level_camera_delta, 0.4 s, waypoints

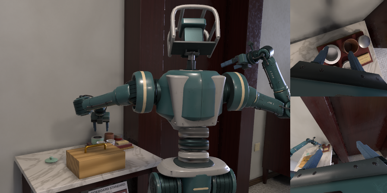R 466 45 1532, -61 35 72, 78 10 62, 110. L -268 463 1708, -2 91 42, 100 0 5, 63. Base. Camera 582, 0 14 99, 100 -2 0

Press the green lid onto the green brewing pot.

L467511478499485500500 B500500500
